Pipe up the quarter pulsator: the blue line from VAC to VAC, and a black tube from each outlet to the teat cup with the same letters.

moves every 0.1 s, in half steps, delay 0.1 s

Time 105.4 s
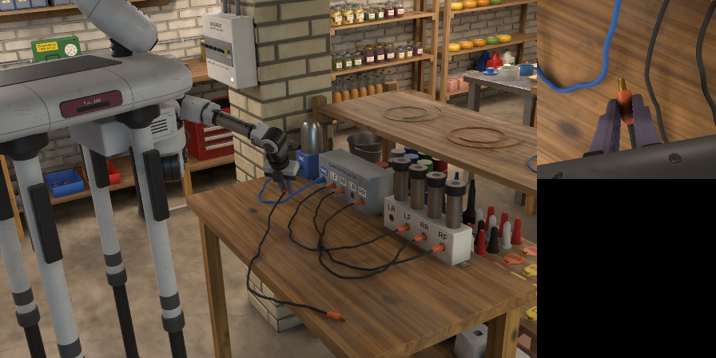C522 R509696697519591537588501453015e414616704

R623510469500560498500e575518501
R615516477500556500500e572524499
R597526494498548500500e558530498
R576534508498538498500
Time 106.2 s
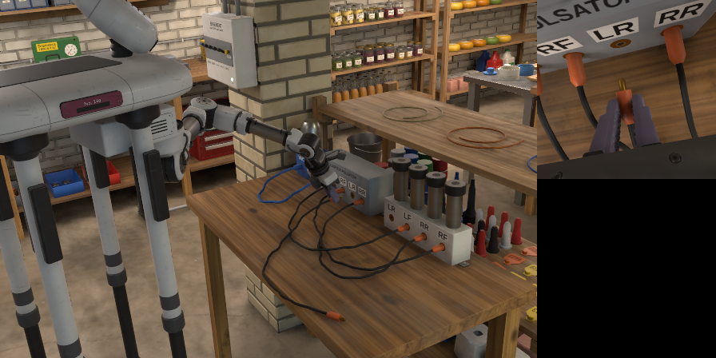C522 R545704693537591520546501411015e438626703

hold
hold
R512500502
R524500503
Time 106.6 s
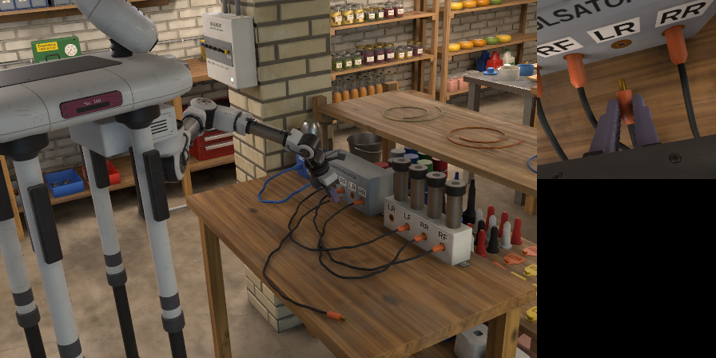C522 R545705694537591520545501411015e438627703

R532500505
R535498507e532504492
R533498509e530500492
R525500509e522504494
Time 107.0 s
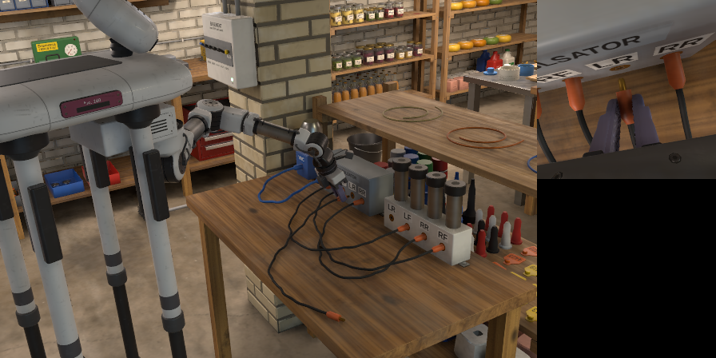C522 R552704695537591520546501411015e444628702

R517500508e513506497
R511500506e509504498
Re504502499
R505500503
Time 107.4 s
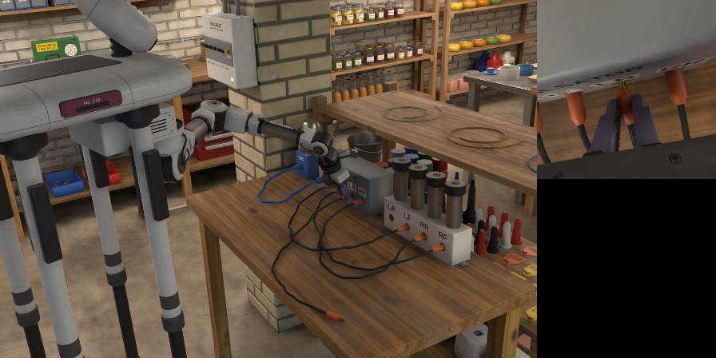C522 R555704696537591520546501411015e447628701

hold
hold
hold
hold
R513502507501500496500
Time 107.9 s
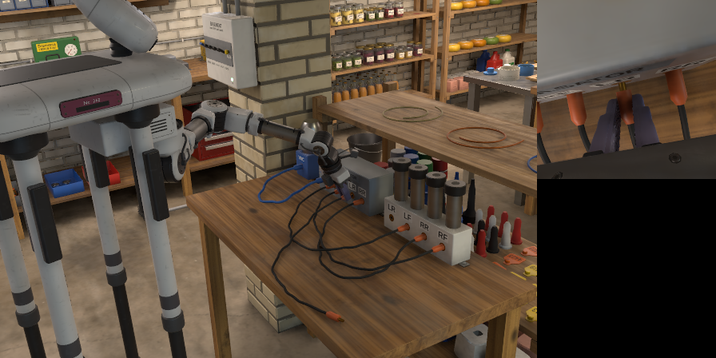C522 R555704696537591520546501411015e447628701

R522504511503500495500
R524504513
R528504514503502495500
R524504513
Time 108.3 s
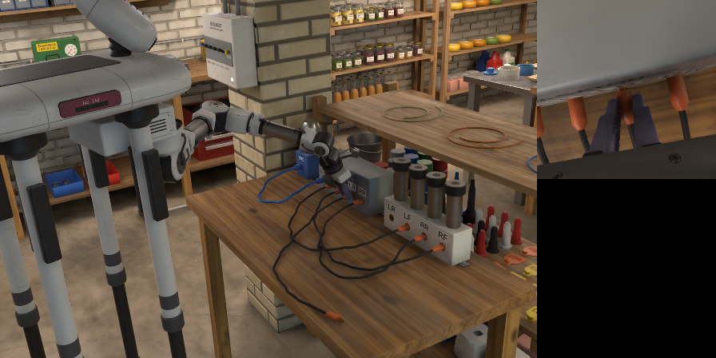C522 R557704697537591520546501411015e448629701

hold
hold
R509502506500500498500
R500500500498500500500e496494501
R498500500e500494500
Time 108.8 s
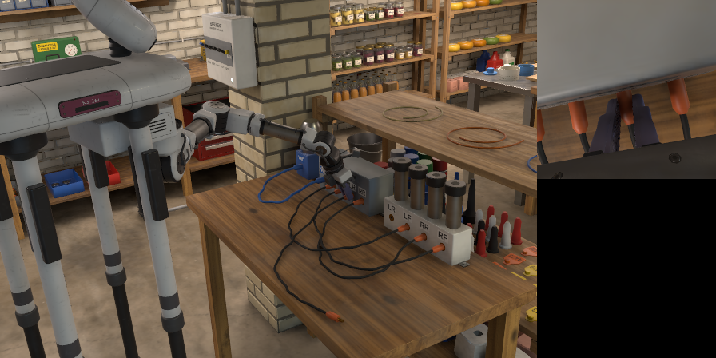C522 R557704697537591520546501411015e449630701

R500500500500502500518
R500500500
hold
hold
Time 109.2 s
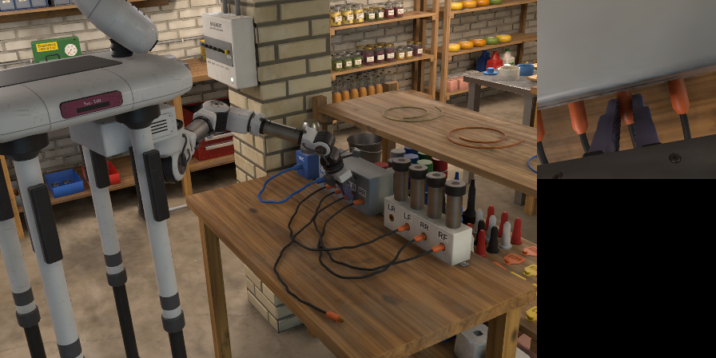C522 R557704697537591520546501411015e448629701

hold
hold
hold
hold
R495490497
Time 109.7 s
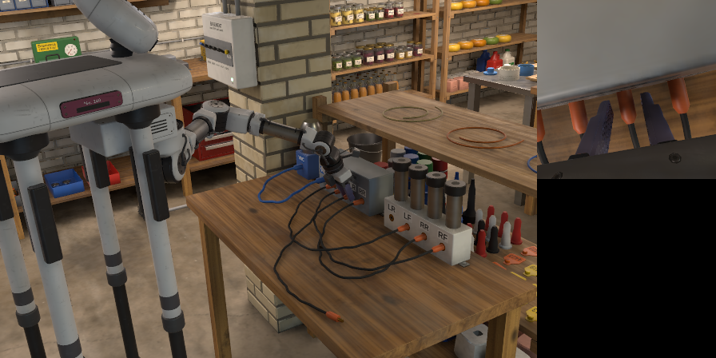C522 R557704697538591520545501411033e448629701

R487476493
R474456486500506500500
R460444477500514500500e453460509
R441444461500530500500e432458510
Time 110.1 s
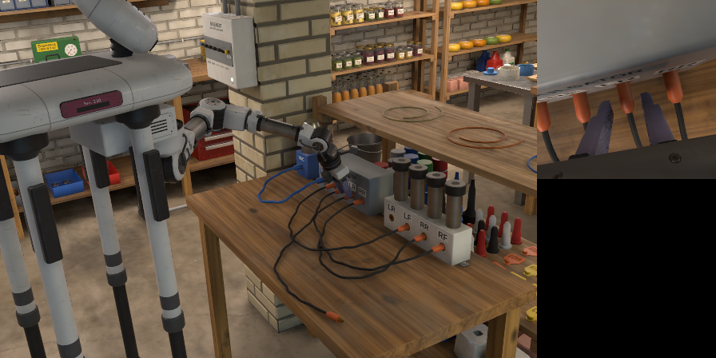C522 R554699696538591519544501410033e445626702

R430454442498542502500e422468510
R439472422498542502500e441482506
R455488401498538502500e471490502
R471500384500534502500e502494498
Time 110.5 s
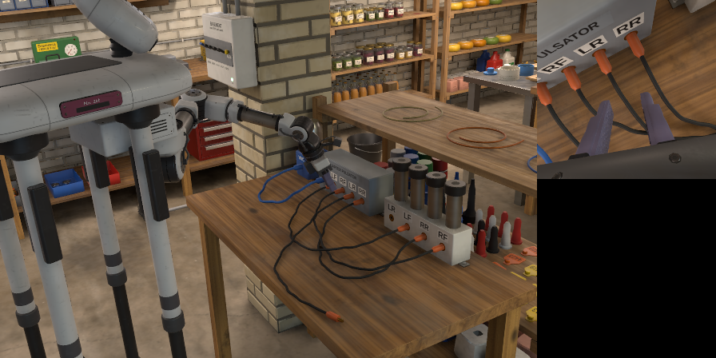C522 R541689684542591509519501402033e431619704

R483504376500528500500e523496497
R485508374500526500500e538498494
R485508374498526500500e547502491
R485506374498524500500e556500487
